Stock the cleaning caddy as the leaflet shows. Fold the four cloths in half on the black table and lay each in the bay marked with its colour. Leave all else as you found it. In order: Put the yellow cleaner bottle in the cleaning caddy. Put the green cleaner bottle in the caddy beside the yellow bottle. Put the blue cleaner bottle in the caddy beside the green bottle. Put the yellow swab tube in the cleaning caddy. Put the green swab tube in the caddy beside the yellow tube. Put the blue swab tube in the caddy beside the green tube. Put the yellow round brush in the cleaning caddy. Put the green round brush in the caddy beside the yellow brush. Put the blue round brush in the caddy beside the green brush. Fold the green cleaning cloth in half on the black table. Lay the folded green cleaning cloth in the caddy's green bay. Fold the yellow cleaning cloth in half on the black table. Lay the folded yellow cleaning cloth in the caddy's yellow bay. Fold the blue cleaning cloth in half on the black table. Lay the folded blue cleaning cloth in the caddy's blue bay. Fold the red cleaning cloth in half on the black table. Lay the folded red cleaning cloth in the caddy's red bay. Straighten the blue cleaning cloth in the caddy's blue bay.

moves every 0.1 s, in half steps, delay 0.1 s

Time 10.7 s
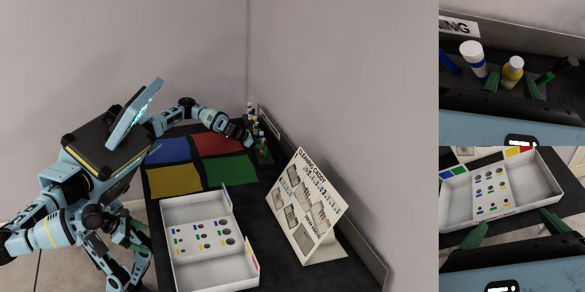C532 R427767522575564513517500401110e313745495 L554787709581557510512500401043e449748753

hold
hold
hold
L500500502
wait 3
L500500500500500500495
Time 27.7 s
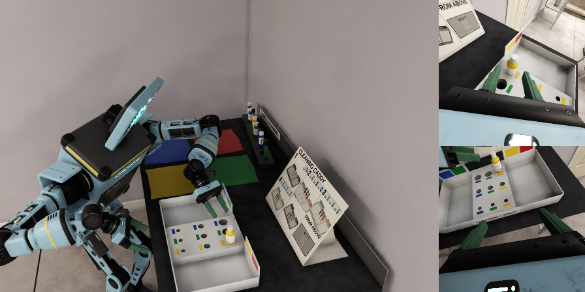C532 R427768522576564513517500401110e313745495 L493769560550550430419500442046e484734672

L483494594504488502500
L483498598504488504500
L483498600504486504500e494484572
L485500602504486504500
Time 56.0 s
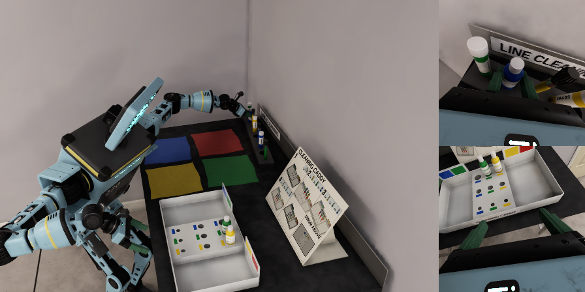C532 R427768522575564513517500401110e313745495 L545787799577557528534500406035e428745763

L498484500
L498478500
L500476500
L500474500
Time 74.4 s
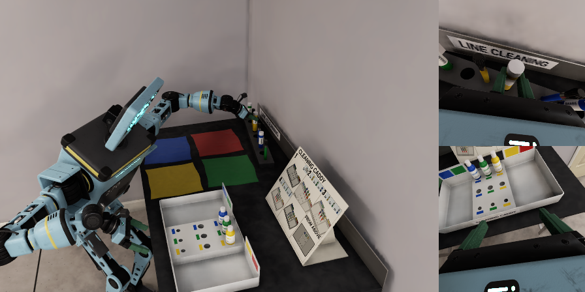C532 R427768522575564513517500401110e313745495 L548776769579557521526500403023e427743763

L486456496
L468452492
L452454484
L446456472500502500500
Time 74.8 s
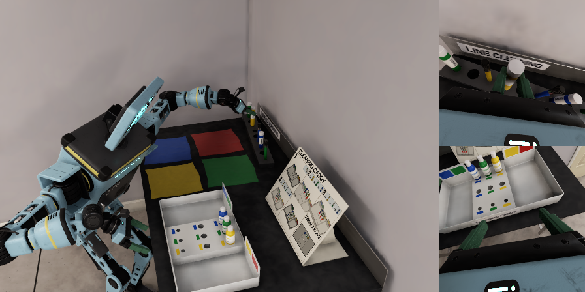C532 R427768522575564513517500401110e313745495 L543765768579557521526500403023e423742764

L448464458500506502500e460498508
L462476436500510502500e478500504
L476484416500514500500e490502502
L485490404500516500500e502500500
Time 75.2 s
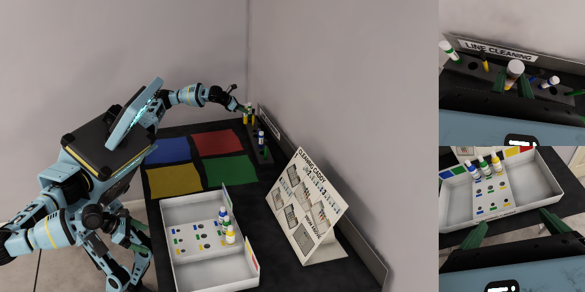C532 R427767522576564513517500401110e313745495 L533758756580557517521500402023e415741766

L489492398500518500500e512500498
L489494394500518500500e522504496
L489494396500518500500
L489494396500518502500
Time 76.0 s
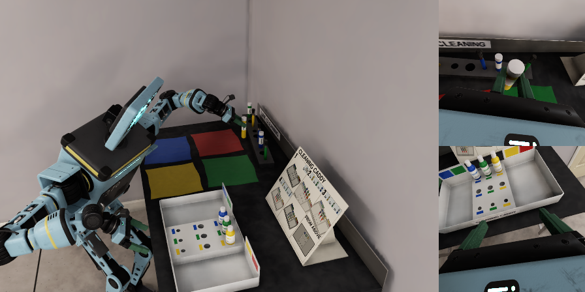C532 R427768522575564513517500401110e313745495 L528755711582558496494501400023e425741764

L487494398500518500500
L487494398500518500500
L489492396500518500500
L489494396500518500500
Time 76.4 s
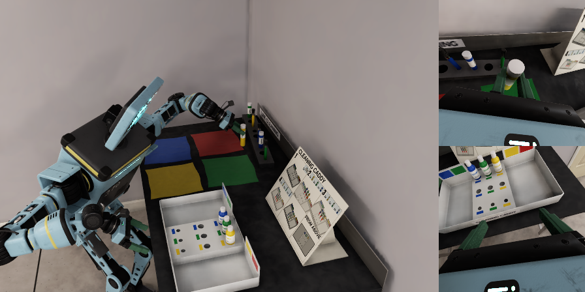C532 R427768522575564513517500401110e313745495 L525753688580558484481500402023e438743759

L487494396500518500500
L481494398500518500500
L475496400500518500500
L465498404500518500500e556502454
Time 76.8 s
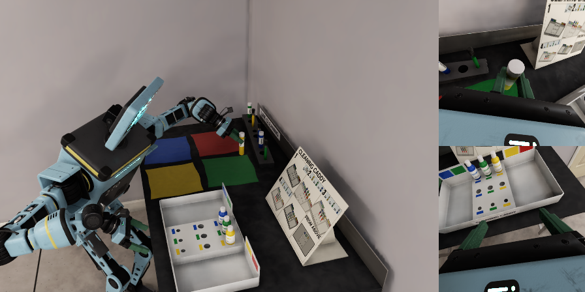C532 R427768522575564513517500401110e313745495 L522752665577558474468500405023e453745750

L457500408500520500500e546498456
L449500410500520500500
L445502410498520502500
L443502410498520500500
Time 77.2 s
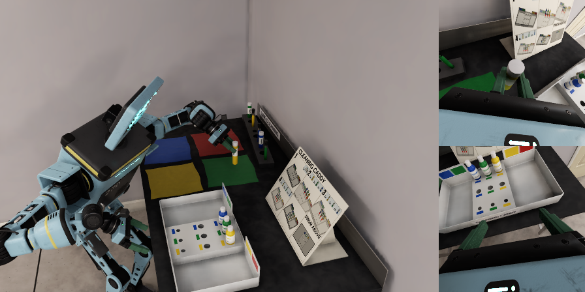C532 R427768522575564513517500401110e313745495 L512752644573558463454500411023e464746739

L443502412500520500500
L443502412500520500500e542494430
L443502412500520500500
L443502412500520500500
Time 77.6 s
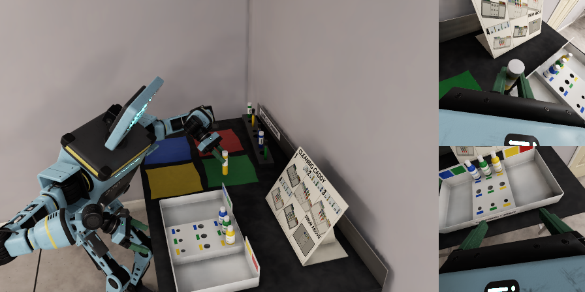C532 R427768522575564513517500401110e313745495 L501752627567558453443500418023e475746725

L443502410500520500500
L443502412500520500500
L441502412500520500500
L441500412498520500500
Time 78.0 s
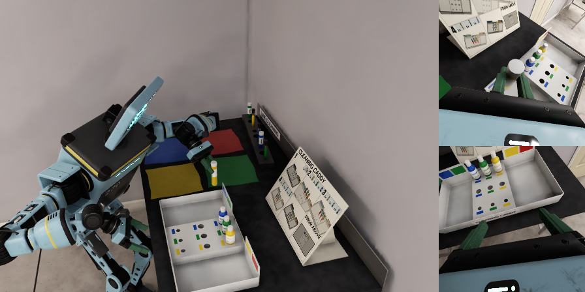C532 R427768522575564513517500401110e313745495 L487753605558558443430500429023e482745707

L443500412498520500500e512490416
L443502412500520500500
L446502420500518500500
L466500450500512500500
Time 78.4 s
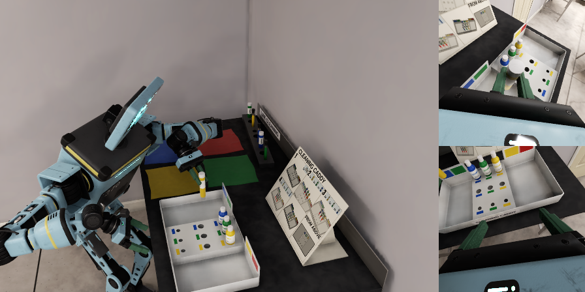C532 R427768522575564513517500401110e313745495 L475753586549558435420500440023e486744688

hold
hold
hold
hold
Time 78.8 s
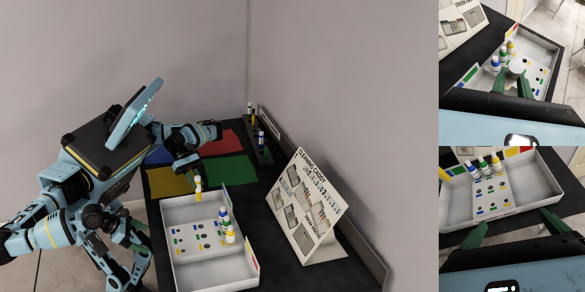C532 R427767522575564513517500401110e313745495 L472753582547558433418500443023e486744681

hold
L478502462500506500500
L458504426500514500500
L465510414500514500500
L488516418500512500500
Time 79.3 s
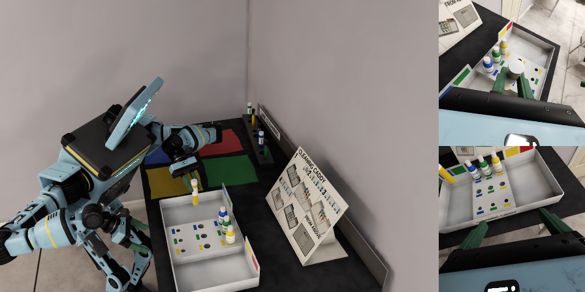C532 R427767523575564513517500401110e313745495 L469753576544558431416500446023e485743673

L512522424
L530528426
L538532426
L542532428
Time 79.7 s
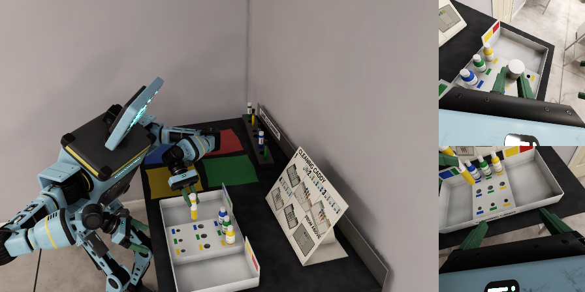C532 R427768522575564513517500401110e313745495 L469758556539558429413500452023e483746661

L540532432
L536534438498500500500
L530534450
L522532466
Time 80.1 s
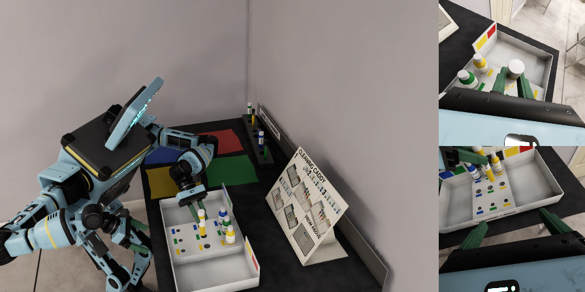C532 R427768522575564513517500401110e313745495 L477765541539558429412500452023e480749652

L514524480
L508516490
L502508496
hold
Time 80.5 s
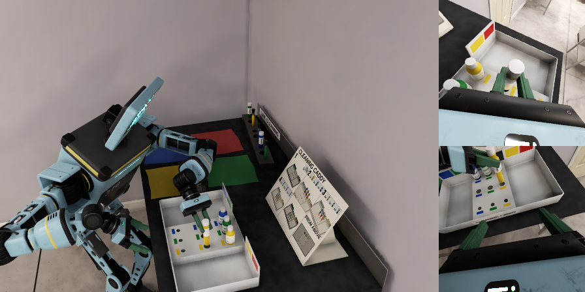C532 R427768522575564513517500401110e313745495 L480771536539558428412500452023e478752649

hold
L500502502
L500504502
L500508504
L500510504
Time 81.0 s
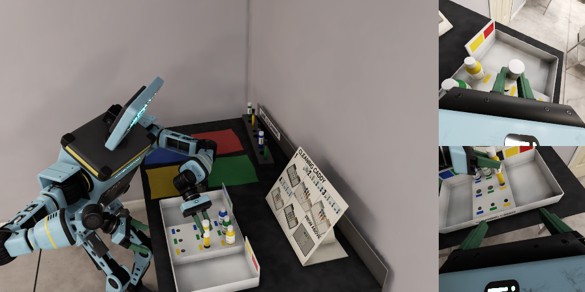C532 R427768522575564513517500401110e313745495 L480772536539558428412500452023e478753649

L500508502
L500506500
hold
hold
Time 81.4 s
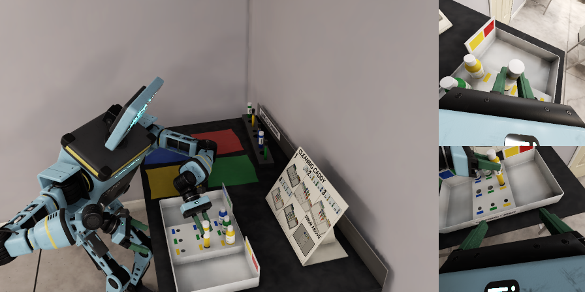C532 R427768522575564513517500401110e313745495 L480773536539558428412500452023e478754650

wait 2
L500502500
L500508500
L500512500
L500514500
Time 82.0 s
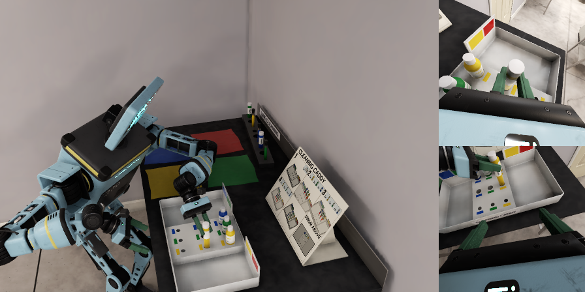C532 R427768522575564513517500401110e313745495 L480775536539558428412500452023e478754650

L500518502
L500522502
L500522500
L500522498
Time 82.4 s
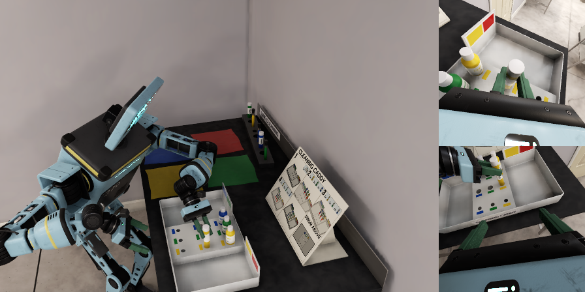C532 R427768522575564513517500401110e313745495 L480779536539558428412500452023e478756650

L500522500
L500518500
L500512500
L500508500
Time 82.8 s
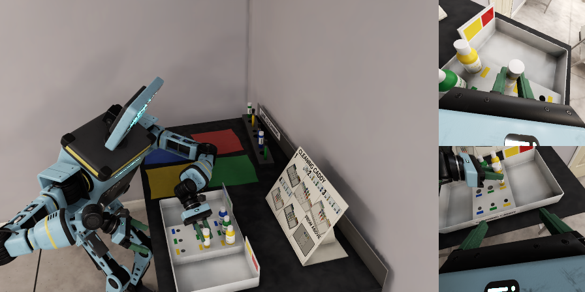C532 R427768522575564513517500401110e313745495 L480783536539558428412500452023e478759650

L500508500
hold
hold
L500508500502500502512
hold
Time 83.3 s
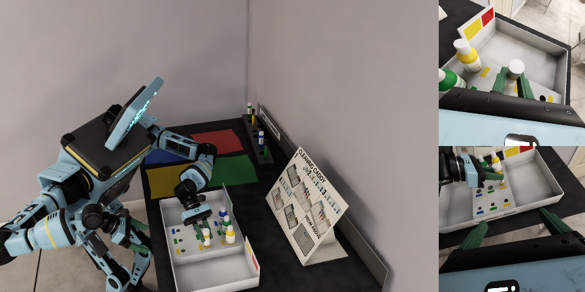C532 R427768522576564513517500401110e313745495 L480783536540557428412500452022e478759651

hold
hold
hold
hold
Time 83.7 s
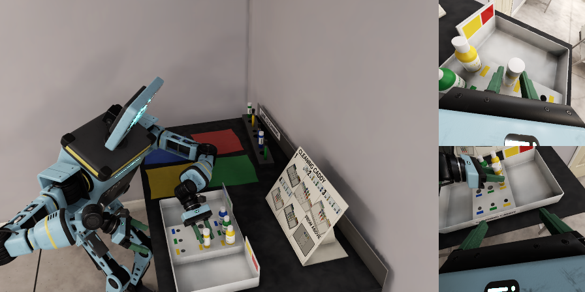C532 R427768522575564513517500401110e313745495 L480784536539558428412499452035e478760650

hold
L498496504
L496490508
L494482514
L490474518
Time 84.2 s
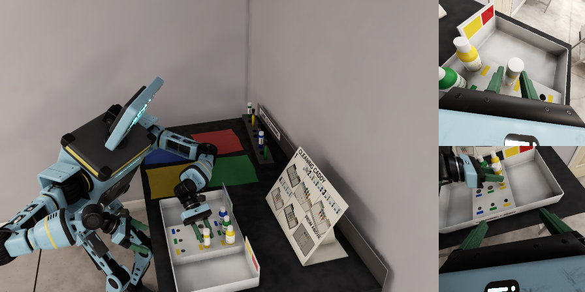C532 R427768522575564513517500401110e313745495 L480783537539558428412499452035e478759651

L484464526
L482458534
L482452542
L482448550500498500500
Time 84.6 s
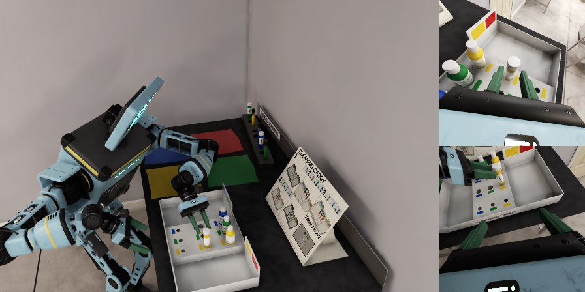C532 R427768522576564513517500401110e313745495 L477776543539558428412500452035e480755655

L496456562500494500500
L514468572500492500500e516490554
L532482582500490500500e516500568
L545492588500486500500
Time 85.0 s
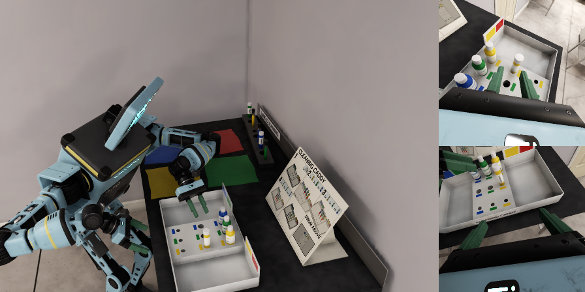C532 R427768522576564513517500401110e313745495 L476766556542558430414500448035e484751664

L551496590500484500500
L551496590500484500500
L549496590502484498500
L549496590502486498500
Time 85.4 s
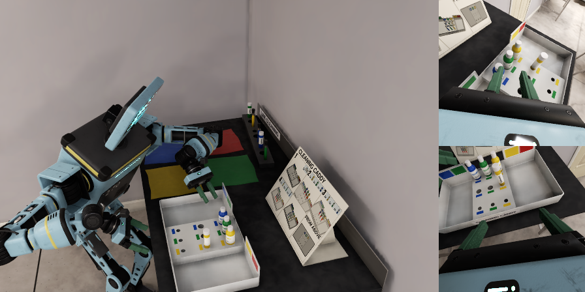C532 R427768522576564513517500401110e313745495 L486764576549557435421499439035e486751682

L549496592500484500500
L549496592500482500500
L545498592500482500500
L543498594500480500500
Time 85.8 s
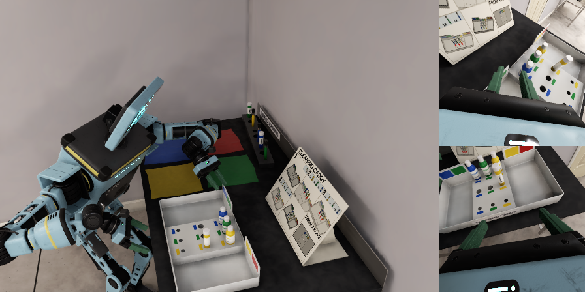C532 R427768522576564513517500401110e313745495 L495764594556557440427500431035e484751701

L543500596500478500500
L541500598500478500500
L541500598500476500500
L539500596502476500500
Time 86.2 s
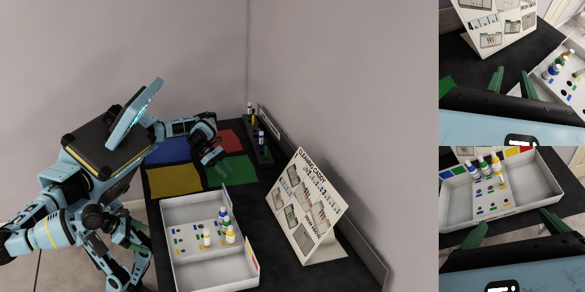C532 R427768522576564513517500401110e313745495 L505763618566557451440500420035e478751719

L539500596502476500500
L541500596500478500500
L541500598500478500500
L537500598500476500500
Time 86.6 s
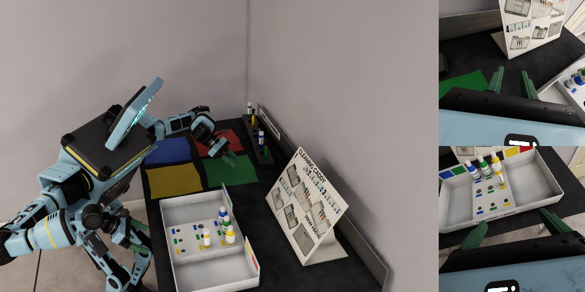C532 R427768522576564513517500401110e313745495 L514763639574557463455500411035e469750734

L531500598500478500500
L525502600500480500500
L515504602500480500500
L507504602500482500500
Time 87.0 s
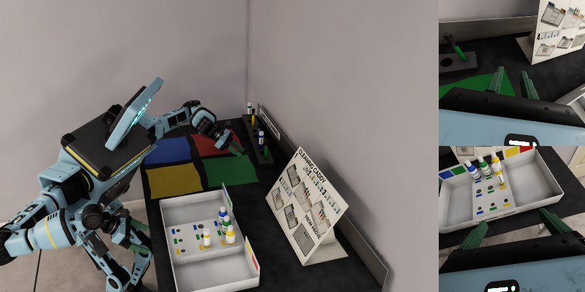C532 R427768522576564513517500401110e313745495 L521763661579557476471500404035e456747747

L503504602500482500500
L501506602500482500500e426486544
L501506602500484500500e424492538
L501506604500484500500e424492532
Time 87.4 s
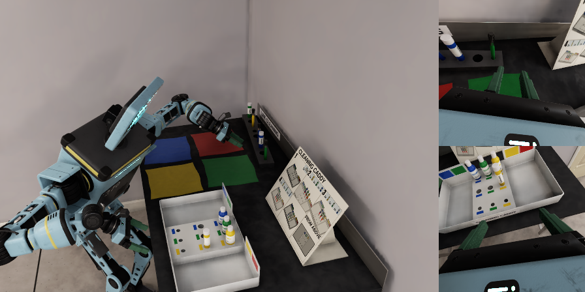C532 R427767522576564513517500401110e313745495 L521765684581557487484500401035e440744758

L501506604500482500500e428488526
L501506602500482500500
L501506604500484500500
L499506604500484500500
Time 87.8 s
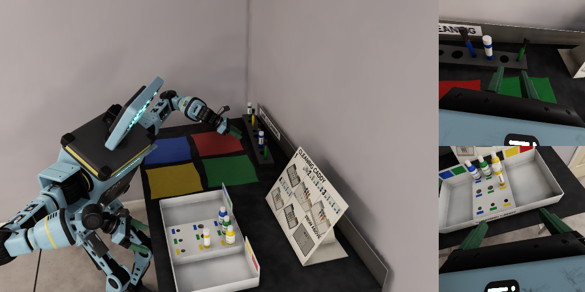C532 R427767522576564513517500401110e312745495 L521766706582557498497500400035e423741764

L499504604500482500500e446494508
L501504602500482500500e454498506
L501506602500482500500e458496504
L499506604500482502500e464492502
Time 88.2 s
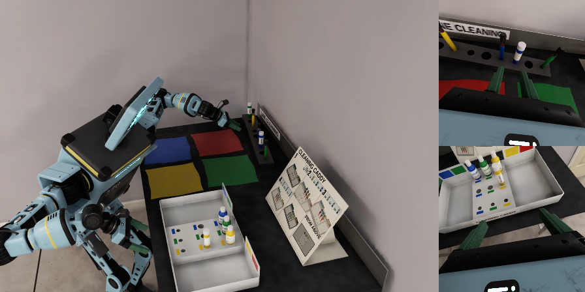C532 R427768522575564513517500401110e313745495 L521767729582557508510499401035e411740766

L499506604502484502500e468496502
L499504602500484500500e476498500
L499506602500482500500e480498500
L499506596500484500500e484498500
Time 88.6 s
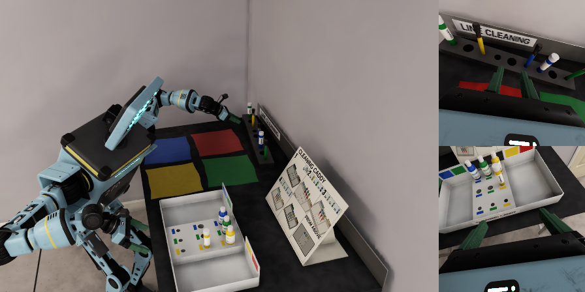C532 R427768522576564513517500401110e313745495 L521768752580557518523500403035e403738767

L500502560500490498500
hold
hold
hold
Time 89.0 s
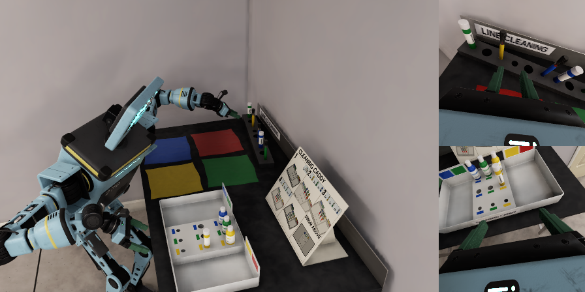C532 R427767522576564513517500401110e313745495 L521769766578557525530499405035e401738767

L500502544500492500500
L499506588500486500500
L497508604500484502500e500500500
L499506604500482500500e506504500
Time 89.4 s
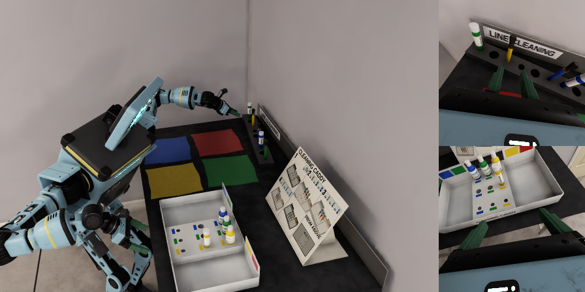C532 R427768522575564513517500401110e313745495 L521770775577557529536499407035e401737767

L503506598500484500500e514504500
L507512590500486500500e522502500
L518522574500488500500e534508500
L530532558502492500500e542510498
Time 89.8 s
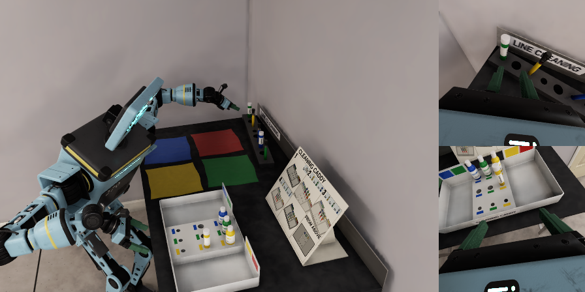C532 R427767522576564513517500401110e313745495 L521771797573557538546499411035e404738767

L542538540e550512496
L544540528e552514494
L536532518e542514494
L522522512
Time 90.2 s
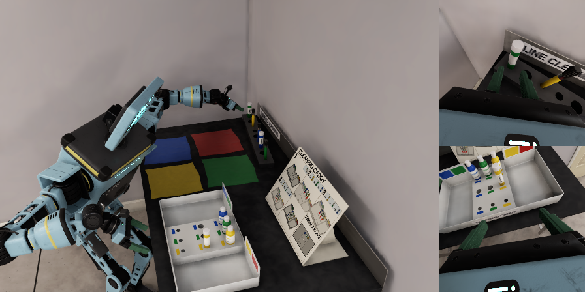C532 R427768522575564513517500401110e313745495 L529779807571557541549500413035e415741766

L510510504
hold
hold
L500500500
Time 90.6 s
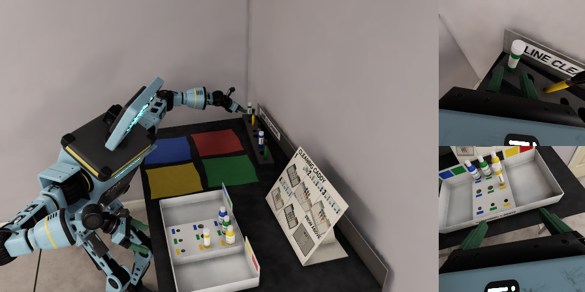C532 R427768522576564513517500401110e313745495 L532782809571557541549500413035e418742765

L502500502
L506500504
L514502506498500500500
L524504512
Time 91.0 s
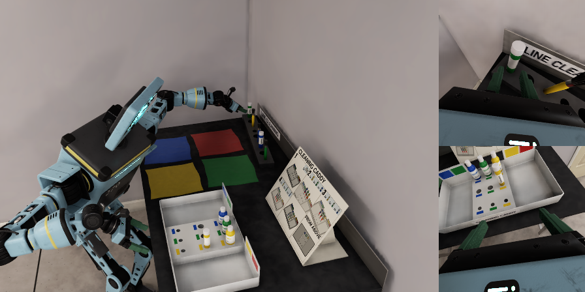C532 R427768522576564513517500401110e313745495 L533782809571557541549500413035e419742765

L532504516
L534504518
L534502516
L526502512
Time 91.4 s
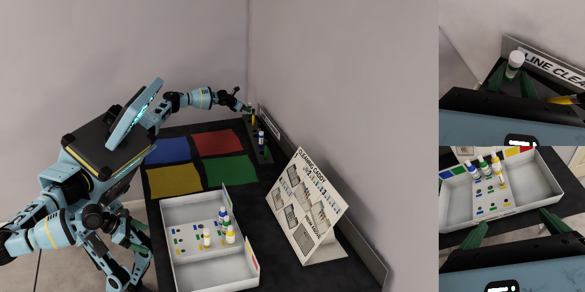C532 R427768522575564513517500401110e313745495 L540783813571557540549500413035e427744763

L516502508
L508500506
hold
L500500500
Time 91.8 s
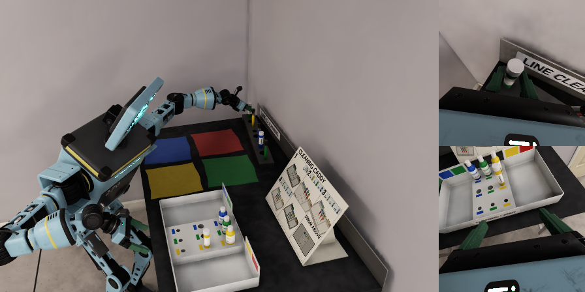C532 R427768522575564513517500401110e313745495 L543783815571557540549500413035e433745761

hold
L500500500500500500492
L500500500
L500500500500500500492
hold
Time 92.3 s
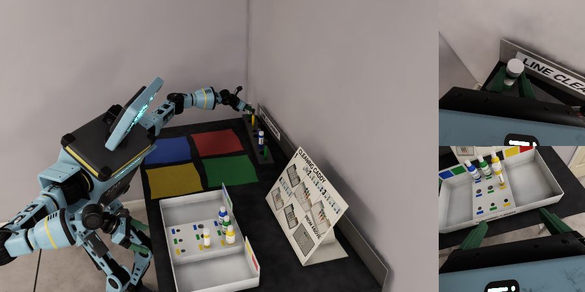C532 R427768522575564513517500401110e313745495 L543783814571557540549500413027e433745761

L500500500500500500492
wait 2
L500496500
L500492500
L500486500
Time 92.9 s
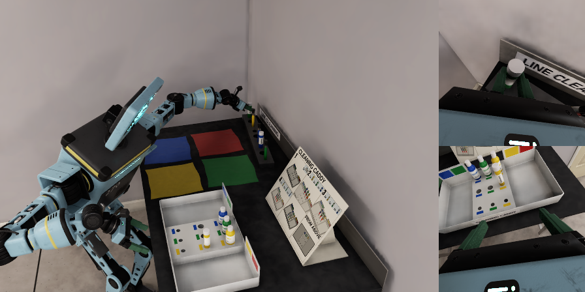C532 R427768522575564513517500401110e313745495 L543783814571557540549500413023e433745761

L500480500
L500476500
L500476500
L500472500
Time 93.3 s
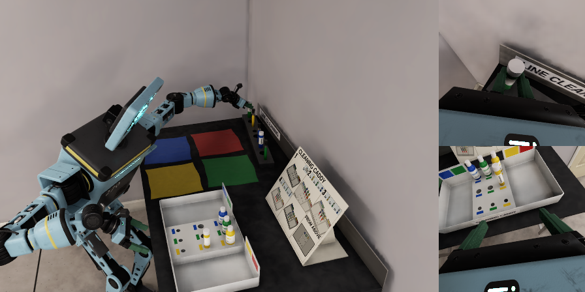C532 R427768522575564513517500401110e313745495 L543778814571557540549500413023e433744761

L498466500
L494460498
L486456494e488500508
L472452484
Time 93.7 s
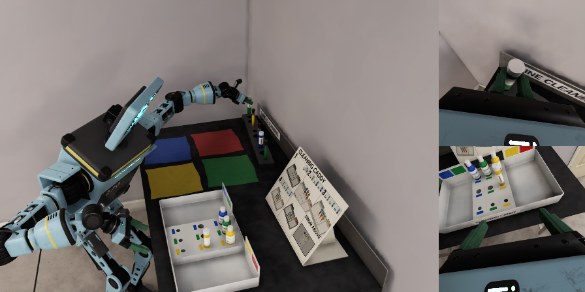C532 R427768522575564513517500401110e313745495 L542770814571557540550500413023e432743762

L458452474
L450458460500502500500
L454464444500504500500
L468474426498510502500e448494508
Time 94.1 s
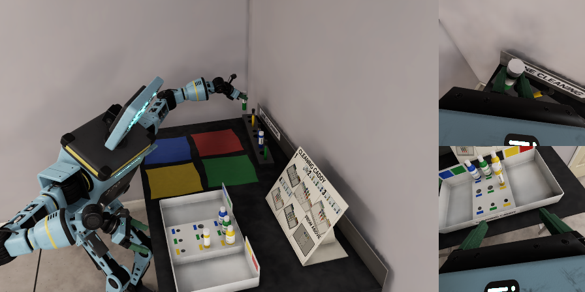C532 R427768522575564513517500401110e313745495 L533760807572557540549500413023e421741765

L483486410498514502500e466500506
L491492400500518500500e472498504
L495494396500518500500e482496502
L495498394500518500500e486504502
